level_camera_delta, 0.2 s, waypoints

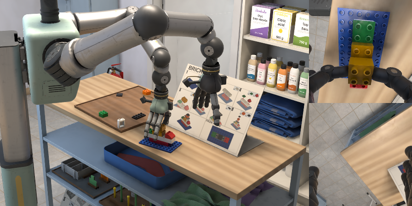R 192 692 1533, 0 100 0, -28 0 96, 126, tips 0 -75 145, 23 74 147, 0 74 147, -23 74 147. L 31 902 1825, 0 100 0, 53 0 85, 26, tips 0 22 128, 23 -79 145, 0 -21 130, -23 -79 145. Base. Camera 1835, 0 39 92, 100 -1 0

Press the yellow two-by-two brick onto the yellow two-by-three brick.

R500500500500500500500 L499503500500500500486t500490496i500500500m500515492r500500500 B500500499
